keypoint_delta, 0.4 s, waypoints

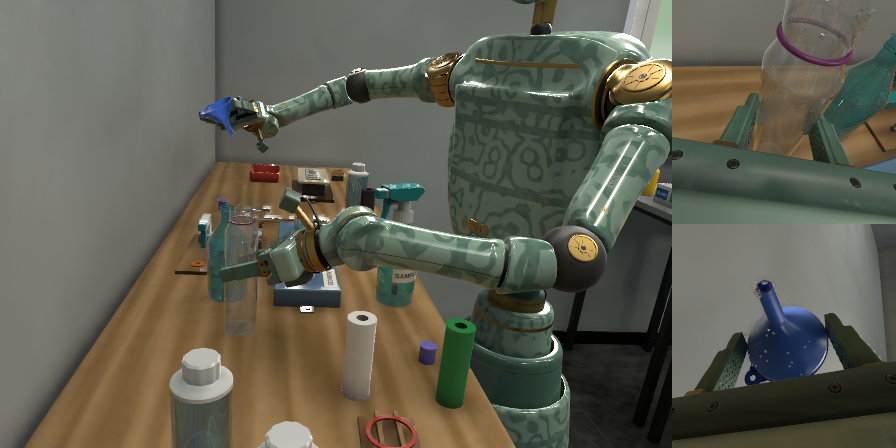R -265 138 1235, -40 -20 -89, 87 -39 -30, 81. L -132 321 741, -88 39 27, 29 0 96, 49. Base. Camera 427, 2 31 95, 100 -7 0

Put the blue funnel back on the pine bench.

R535526555475543535392458553 L500504499499501496501502505 B500500500
